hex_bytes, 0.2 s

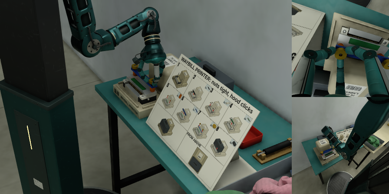R 29 860 1420, 0 100 0, -27 0 96, 24, tips 0 -21 152, 19 11 152, -17 10 152. Base. Camera 994, 0 55 83, 100 0 0

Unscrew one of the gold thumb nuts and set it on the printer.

8008008008037F4714F118008227F07D67EB7F08247EA7F0800800800
